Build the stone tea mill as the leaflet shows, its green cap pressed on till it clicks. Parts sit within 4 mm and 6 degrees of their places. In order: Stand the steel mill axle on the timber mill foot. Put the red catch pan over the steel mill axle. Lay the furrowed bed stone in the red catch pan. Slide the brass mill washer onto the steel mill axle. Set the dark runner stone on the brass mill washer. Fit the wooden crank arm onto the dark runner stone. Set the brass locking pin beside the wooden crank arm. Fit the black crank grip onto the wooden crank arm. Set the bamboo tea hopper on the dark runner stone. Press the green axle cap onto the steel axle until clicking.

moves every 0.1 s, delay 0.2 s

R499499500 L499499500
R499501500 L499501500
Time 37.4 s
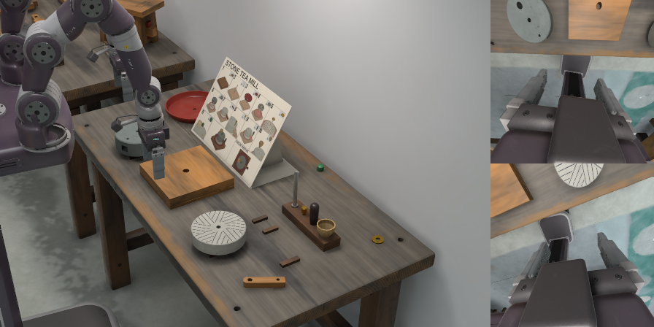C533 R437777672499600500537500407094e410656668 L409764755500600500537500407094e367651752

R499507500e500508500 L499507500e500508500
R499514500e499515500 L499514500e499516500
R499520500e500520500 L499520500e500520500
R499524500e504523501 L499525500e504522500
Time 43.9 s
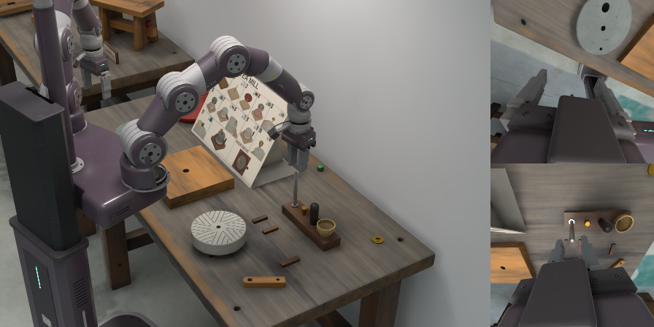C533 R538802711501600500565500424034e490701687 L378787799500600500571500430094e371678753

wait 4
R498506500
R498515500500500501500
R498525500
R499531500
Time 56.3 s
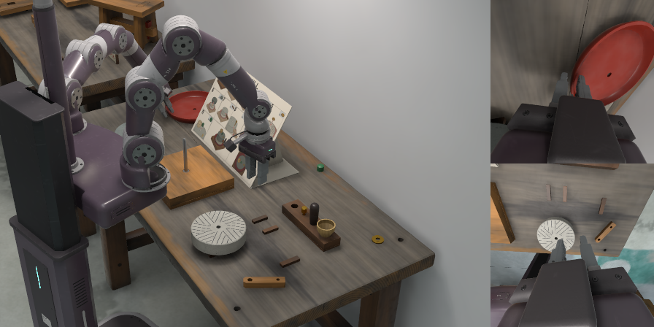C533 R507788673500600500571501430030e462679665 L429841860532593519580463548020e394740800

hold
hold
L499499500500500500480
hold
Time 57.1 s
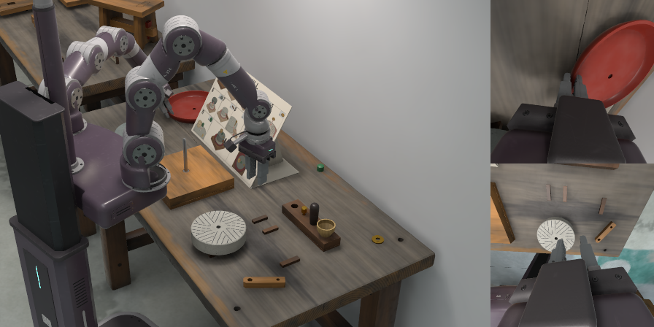C533 R507788673500600500571501430030e462679665 L430843860532593519580463548010e394742801

hold
hold
L501499499
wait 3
L500492500
L500482500
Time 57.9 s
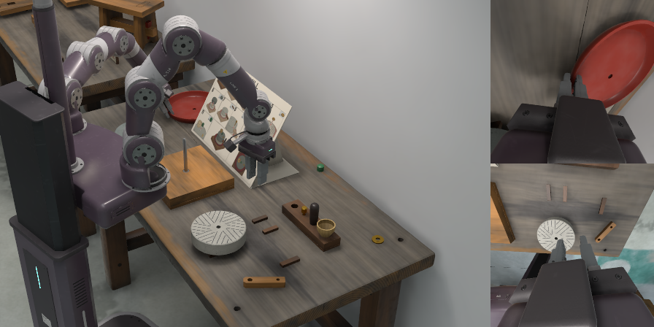C533 R507788673500600500571501430030e462679665 L430843860531593519580463548009e394742801

L499466500
L499452498
L498442497
L496435496
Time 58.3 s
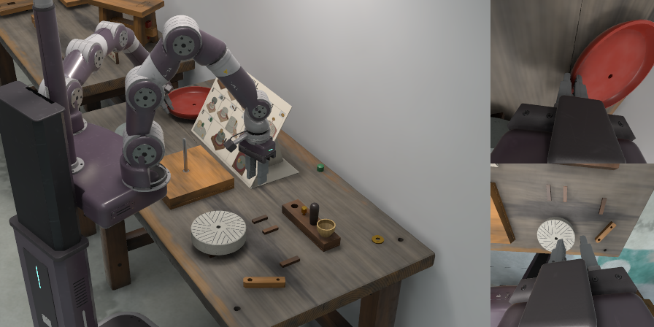C533 R507788674500600500571500430030e462679665 L430835860532593519580463548009e394735800

L494433494500501499500
L492433492500502499500
L488435488500504499500
L483436482500508499500
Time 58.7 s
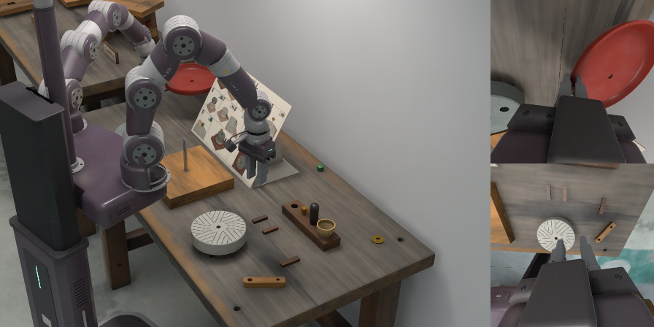C533 R507788673500600500571501430030e462679665 L428809858532593519580463547009e391715793

L476443474500513500500
L469452467500517500500
L462468459500520500500
L458485453500523499500
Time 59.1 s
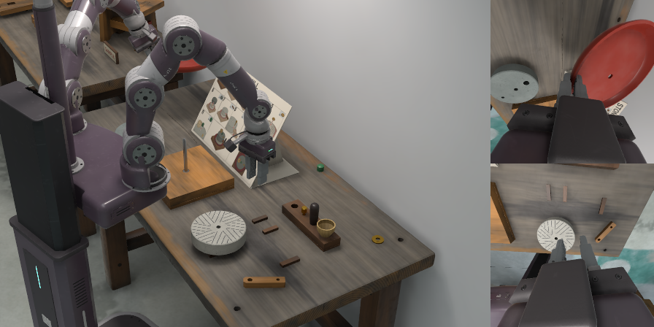C533 R507788673499600500571501430030e462679665 L421782850534593515585463537009e384697782

L460497448500527499500
L466504445500529500500
L480508439500533501500
L497509436499535500500
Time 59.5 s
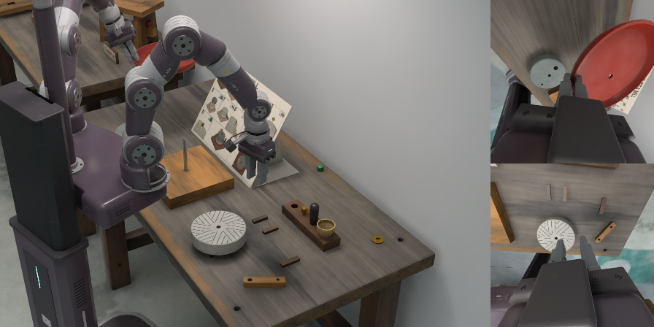C533 R507788673500600500571501430030e462679665 L404774830538592502592462504009e373686770

L517508440499535500500
L535508446499533499500
L545508454499529499500
L550508460499527499500
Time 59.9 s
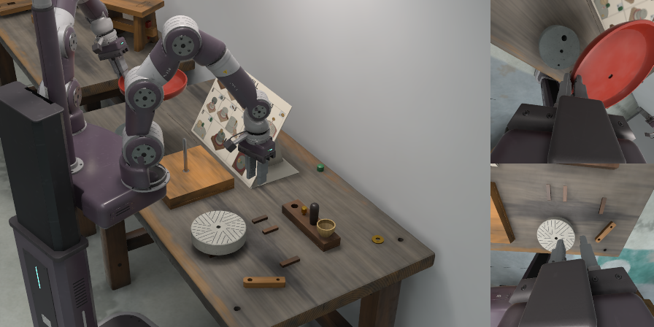C533 R507788673500600500571500430030e462679665 L403778804532593483583464457009e374681761

L551511463499525498500
Re500501500 L550516465499522498500e534508505
Re503498501 L542524471499514498500e520505505
Re503498500 L532529478499506498500e528516508
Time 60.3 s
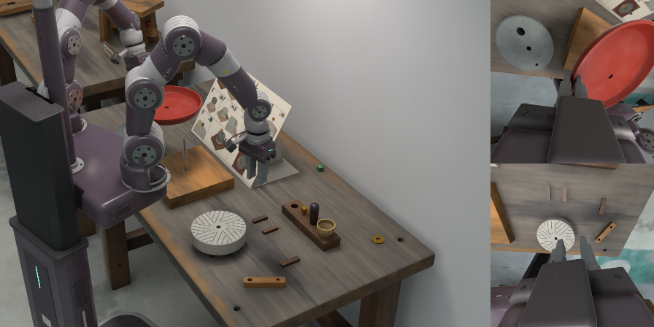C533 R507788673500600500571500430030e462679665 L424783786522593472558464427009e385683759

L518525488
L506518495
L500509498
hold
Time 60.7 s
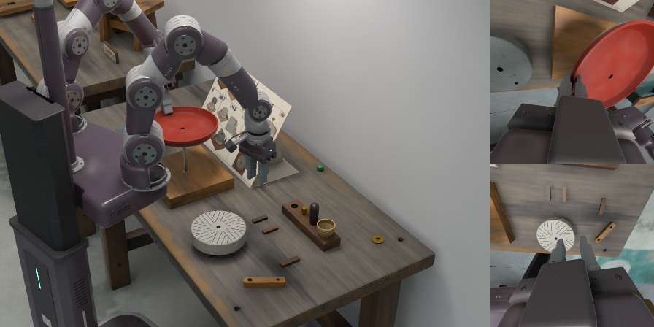C533 R508788673499600500571501430030e462679665 L439795777519593469548464420009e398688761

hold
hold
hold
L499499500499500499500
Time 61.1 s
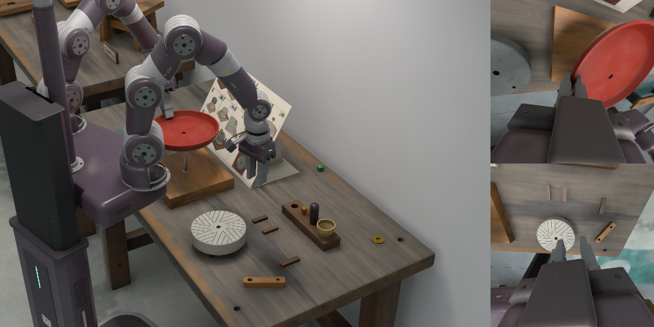C533 R507788673500600500571501430030e462679665 L439797776519593469548463420009e399690762

hold
hold
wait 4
L500503500499500500500
L500507501500500501500
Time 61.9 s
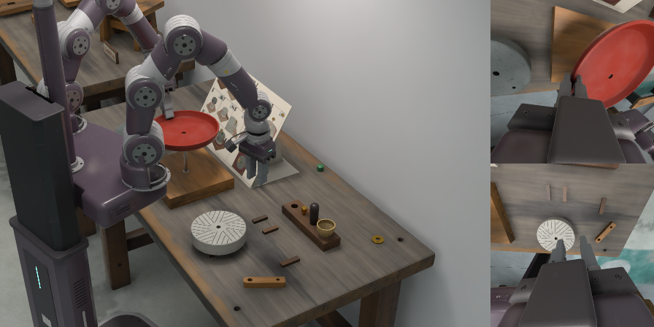C533 R507788673500600500571501430030e462679665 L439797776519593468547463420009e399690762

L500508501
L500508500
L499512499
L498516499
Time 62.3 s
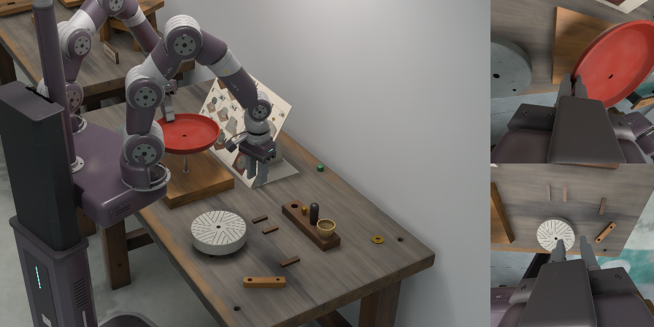C533 R508788673499600500571501430030e462679665 L439801777518593469548464420009e400692764

L499521500
L499524499
L499525499
L499525500
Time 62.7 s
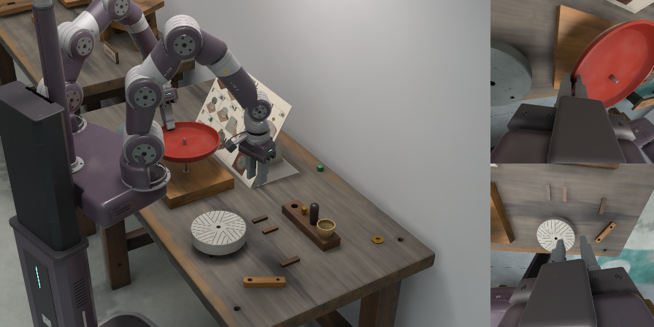C533 R507788673500600500571501430030e462679665 L439810777518593469548464420009e403696767

L498525499
L498525499
L499525500
L499524500
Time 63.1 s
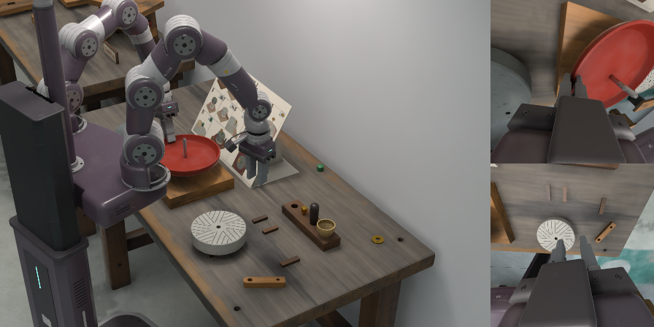C533 R507788673500600500571501430030e462679665 L439822777518593469548464420009e407705771

L499516499
L499509499
hold
L499500500
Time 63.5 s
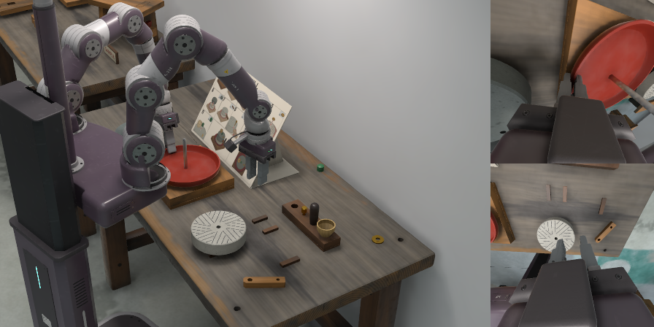C533 R507788673500600500571501430030e462679665 L439831777518593469548464420009e410713775

hold
hold
L499499500
hold
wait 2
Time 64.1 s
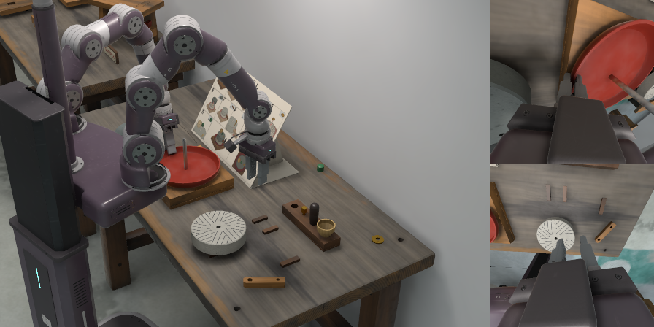C533 R507788673499600500571501430030e462679665 L439832777518593468548464420009e411714775

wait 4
L499499500500500500514
hold
hold
hold
L499498500
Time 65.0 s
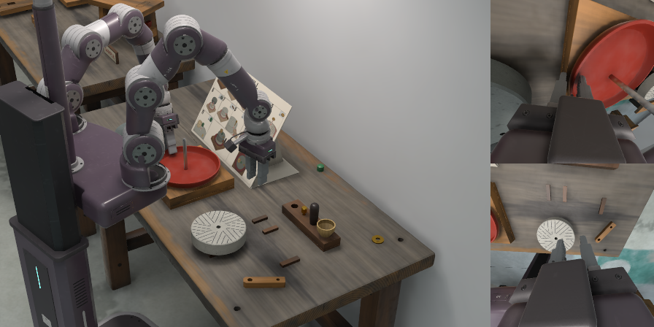C533 R507788673500600500571501430030e462679665 L439832777518593469548464420023e411714775

L498493501
L497485503
L497475504
L497466503
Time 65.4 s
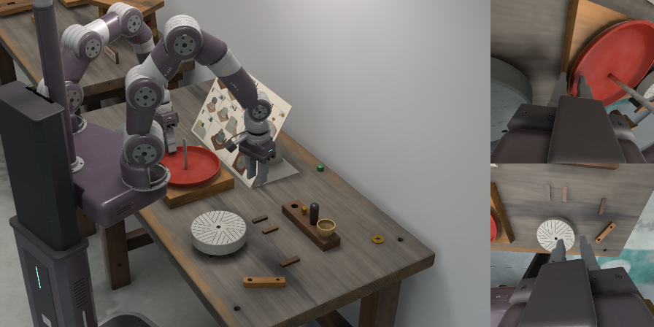C533 R507788673499600500571501430030e462679665 L439829777518593469548464420023e410713775

L498456501
L499449499
L499449499
L499453500
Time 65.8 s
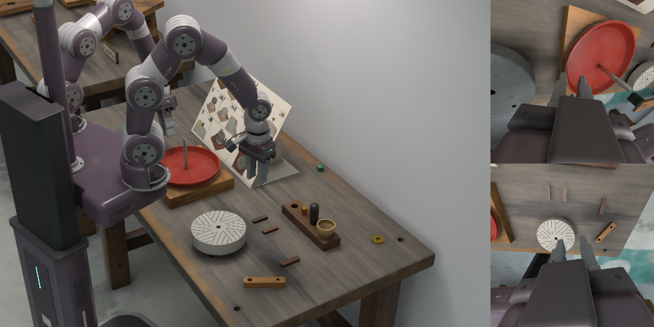C533 R507788673499600500571501430030e462679665 L438813779519593469548464420023e405702771

L499466500
L500480500
L500491500
hold
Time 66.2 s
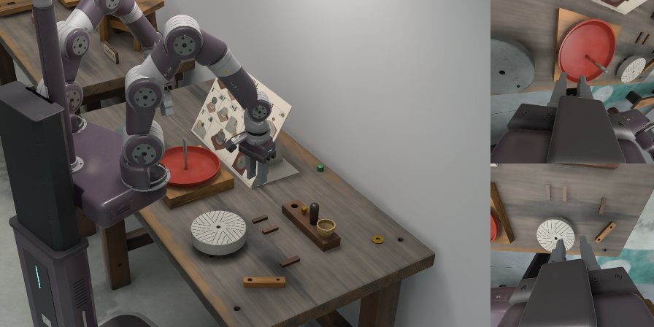C533 R507788673499600500571501430030e462679665 L438796779518593469548464420023e398690763

hold
hold
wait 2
L498499499
hold
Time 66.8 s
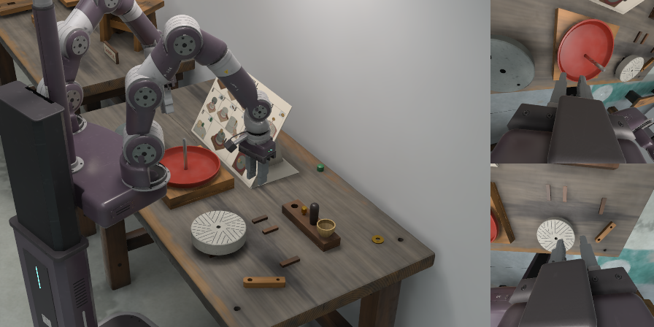C533 R507788673500600500571501430030e462679665 L438794779518593469548464420023e397689762

hold
L499499500
B497497496
B491490487
B482480475
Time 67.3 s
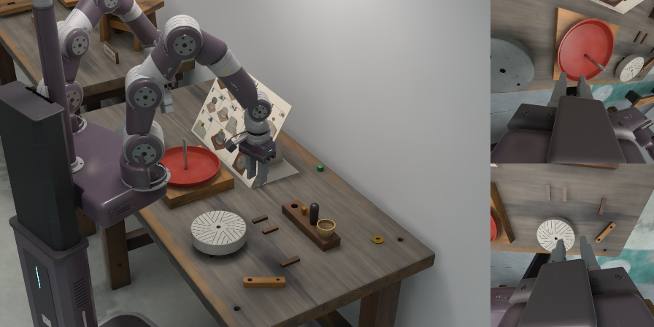C533 R507788673499600500571501430030e462679665 L438794779518593469548464420023e397689762

B473471464
B466464455
B462459449
B458456444
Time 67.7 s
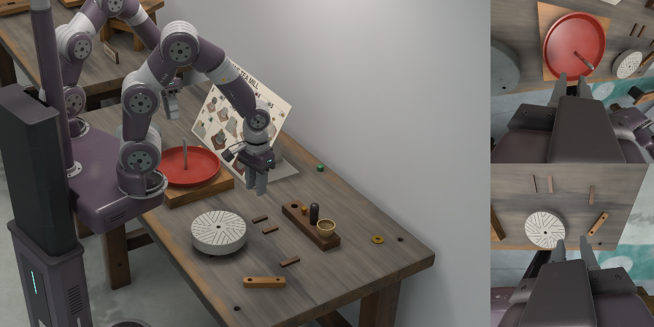C533 R507788655500600500566500425030e461679649 L445795765516593467542463417023e403688750

B458457443
B459458445
B464462451
B470468459
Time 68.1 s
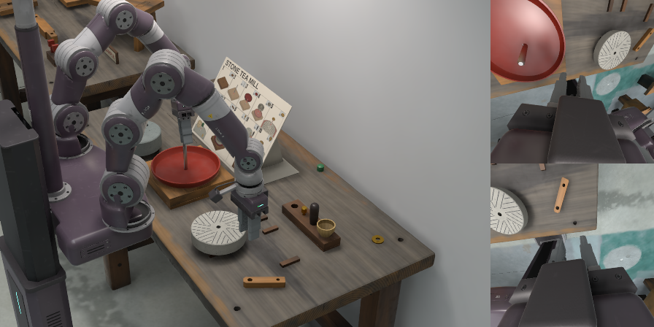C533 R500788609500600501553501415030e454679612 L458794728510593465528464411023e414689721

B478477470
B486485480
hold
hold
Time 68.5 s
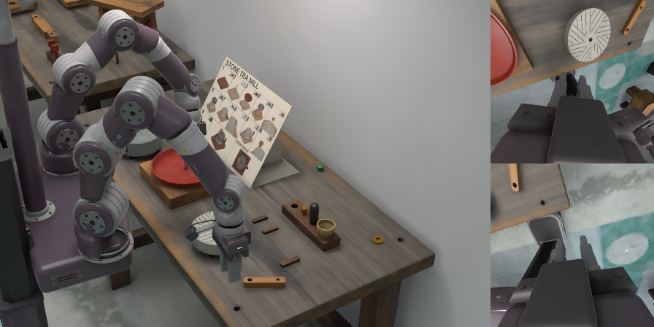C533 R490788575500600501542501409030e445679585 L463794698506593465516464408023e419689698

hold
L500500500
hold
hold
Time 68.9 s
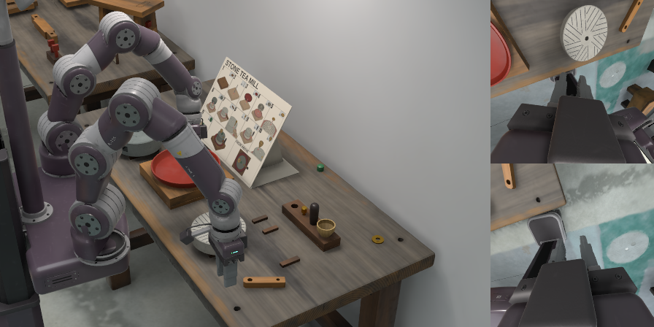C533 R489788573500600500540500409030e444679582 L463795697505593464515464408023e419689696

hold
hold
R499500502 L500501501500501500510
R499502508500498500500 L501505500502508500500
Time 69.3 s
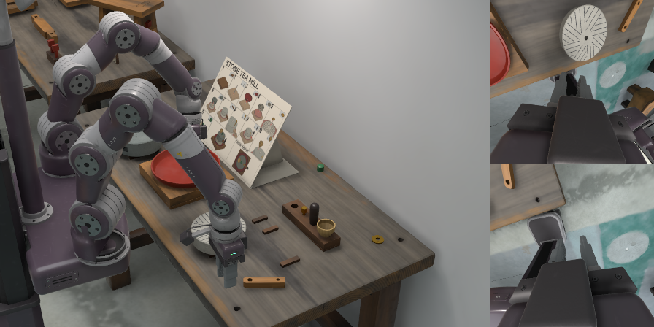C533 R489788572500600501540501409030e444679582 L463794696505593464515464408023e419689696

R499505517500494500515 L502511499505517499526
R500510532500484499500 L504517499508528498500
R500514546501474499531 L506521500510536497523
R501518558501467499500 L507523500511540495500
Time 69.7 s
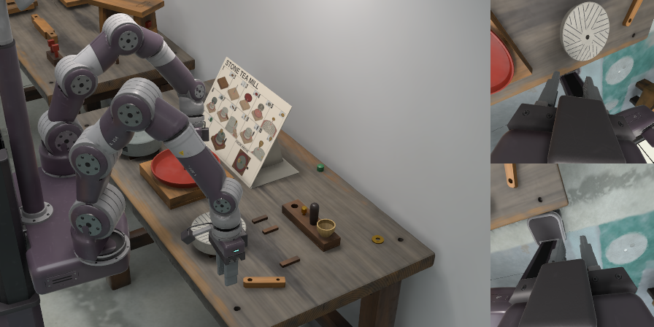C533 R489789576500600500544500410032e445679583 L464797696501594467503467406058e422691696

R501520563501463499517 L508523500510540493513
R500521565502461499500 L509523500509540492500
R499521566503461499514 L510523499507539491500
R499521567503461499500 L510525499505536491500
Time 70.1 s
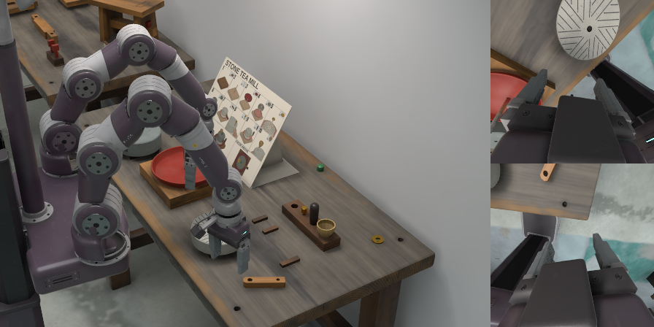C533 R490797600500600500580500440080e451682593 L468807696493598484447483417094e430697692

R499521566502461499500 L509526499504530491500
R500522565502461500500 L505522499502516494500
R500524563503464500500 L502515499501504498500
R499527555503473500500 L499508499
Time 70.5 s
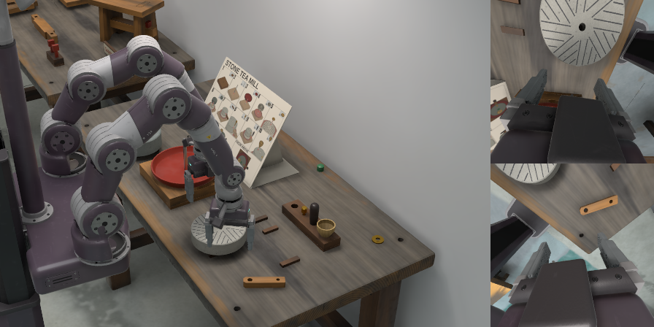C533 R490807628500600502600500496094e458690610 L473819696500600495410498457094e436703689

R499530545502482500500
R499526527502491499500
R499519511
R500509502
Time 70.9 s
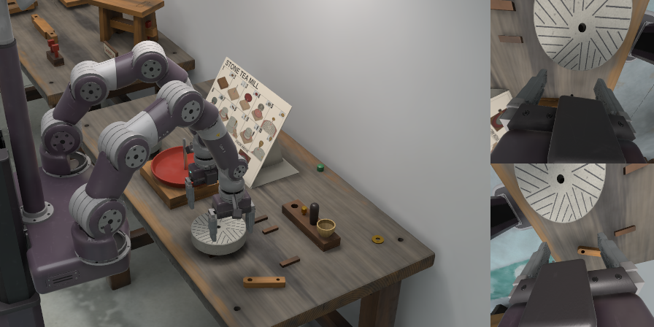C533 R490819652498600503593501537094e463703626 L473823696502600496408500461094e438706689

R500502500501500500500
L500499500
hold
hold
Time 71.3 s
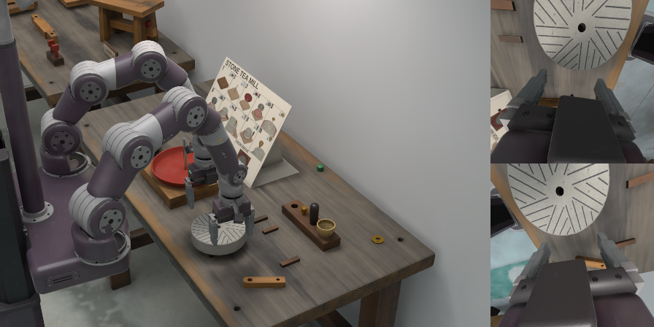C533 R490825655498600504592500540094e464708629 L473823695502600496408500460094e437706689

hold
hold
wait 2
R497505500 L499505498
R495512500 L500512497500501500500
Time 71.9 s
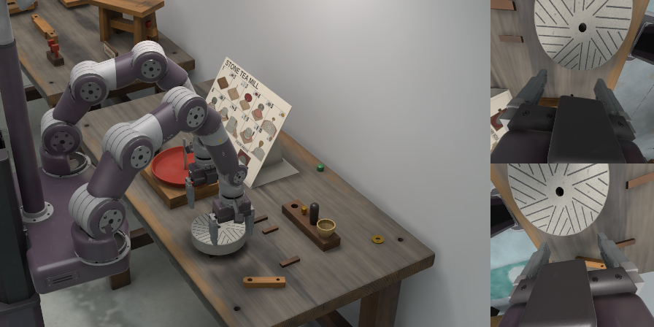C533 R490825655498600504592500540094e464708629 L473823696502600496408500460094e438706689

R496518500 L500518497
R496521500 L500521498
R497518501 L500518498
R498513501 L500513497
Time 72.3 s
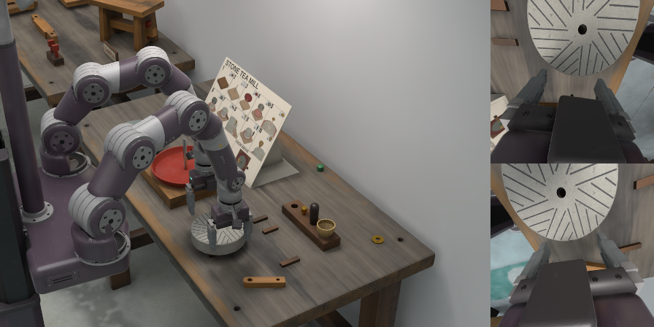C533 R488831656498600504592500540094e465711631 L474830695501600495408500461094e440710689

R498506500 L499506498
R499501500
hold
hold
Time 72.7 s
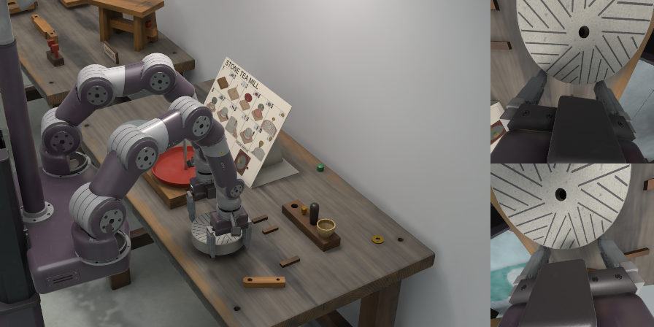C533 R488836656498600504592500540094e467716633 L474835694501600495408500461094e443715689

R499499500 L500499499
R498499502 L501499497
R497499505 L501499495
R497499506 L501499493
R497499507 L502500492
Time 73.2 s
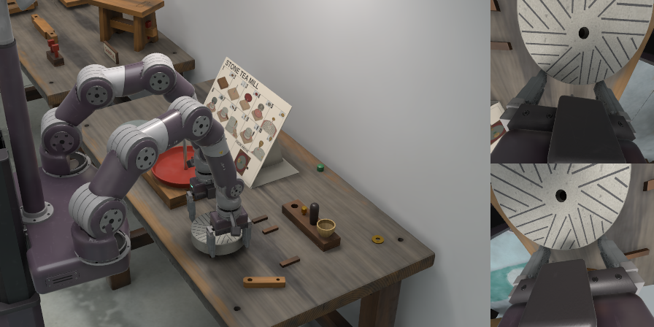C533 R488836657498600504592500540094e466716633 L474835694502600495408500461094e443715689

R497499508 L502500491
hold
hold
hold
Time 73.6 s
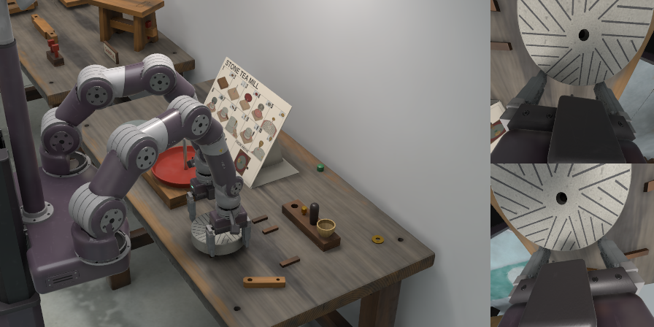C533 R488836657499600502592500540094e466716634 L474835693501600497408500461094e443715688

hold
R497498508 L502499491
R497495508 L502496491
R497490508 L502491491
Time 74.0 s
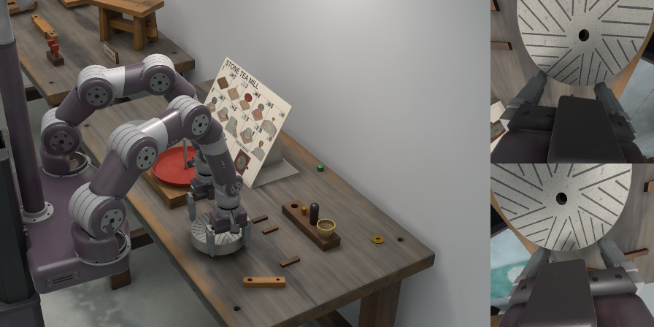C533 R488836657499600502592500540094e466716634 L474835693501600498408500460094e443715688

R497480509 L502481491
R498469509 L504471492
R498462510 L504463491
R498458510 L504459491
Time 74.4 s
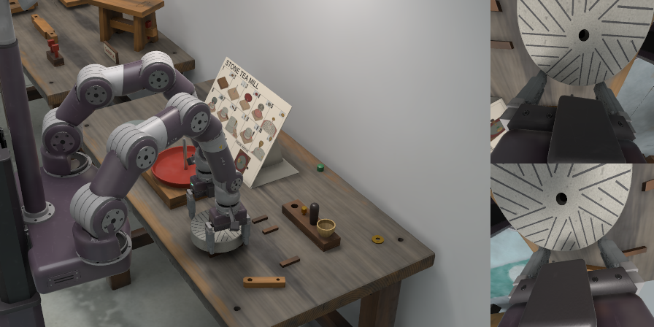C533 R487832656499600501592501540094e465714633 L474831693500600498408499460094e442712687

R499456510 L505457492
R498456510 L504458491
R498455510 L504457491
R498455510 L504458491
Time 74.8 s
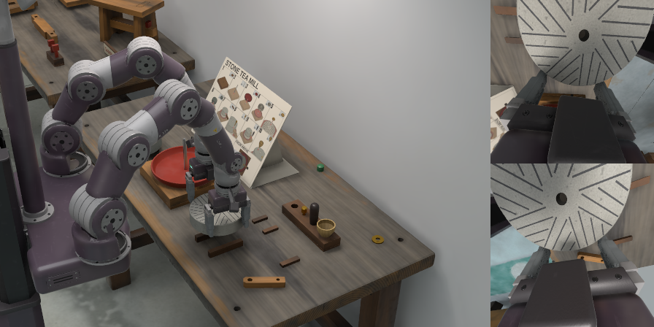C533 R487816656499600501592501540094e460703629 L474815693499600499408499460094e435702686

R498459510 L504461491
R498463510 L504465491
R498472510 L504474491
R498480510 L504482491
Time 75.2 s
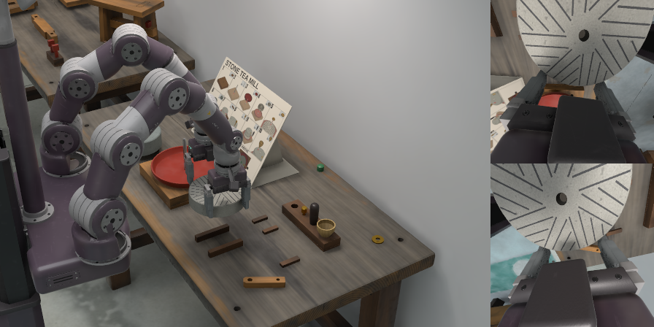C533 R487801656499600500592501540094e454693624 L474799693499600499408499460094e427692684

R497487510 L504489491
hold
R497493510
hold
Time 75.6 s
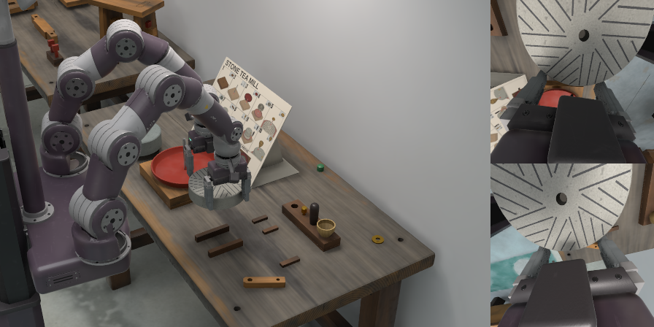C533 R487796656499600500592501540094e452690621 L474794693499600499408499460094e424689684

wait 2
B501500502
B502500505
B503499508
B504499510
B505499512
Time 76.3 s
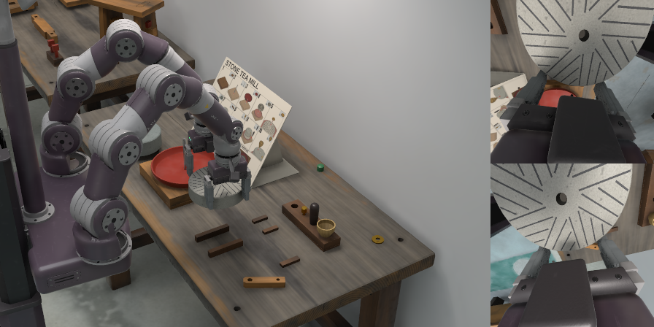C533 R487796658499600500591501540094e452690622 L474794694499600499409499459094e424689684

B505499513
B505499515
B506499516
B506499516
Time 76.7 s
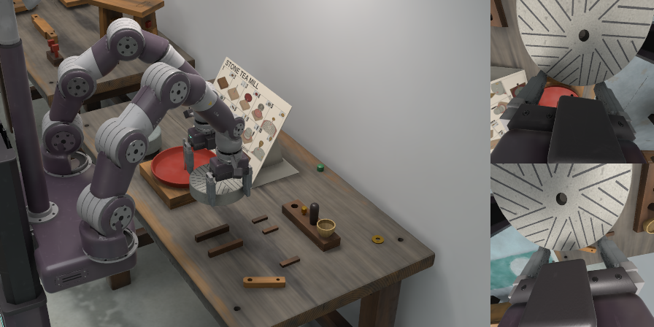C533 R488796662499600500590501544094e454690625 L473794698499600499410499456094e424689686

B506499516
B506499516
B506499516
B506499514
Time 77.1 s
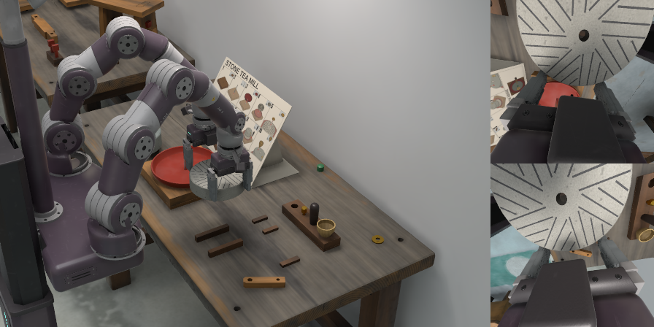C533 R489796668499600500588501548094e456690629 L472794703499600499413499452094e423689688

B505500513
B504500511
B503499509
B503499507
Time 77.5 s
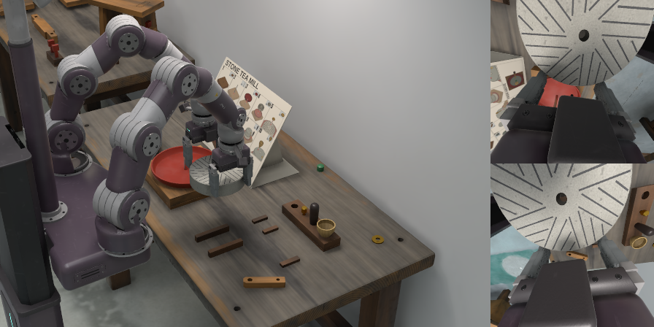C533 R489796673499600500585501552094e459690633 L471794708499600499415499448094e423689691

B502500504
hold
B500500501
B501500504
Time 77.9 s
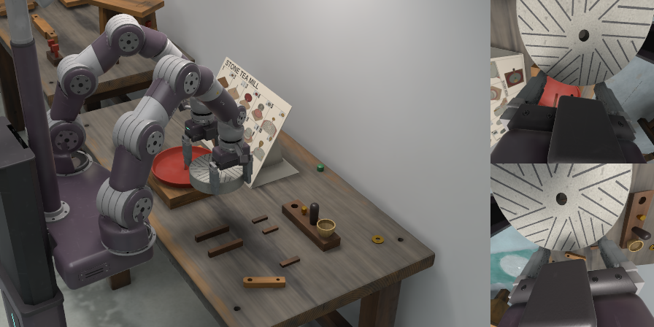C533 R490796675499600500584501554094e460690635 L470794709500600499416499446094e423689692

B502499507
B504499509
B505499510
B505499512
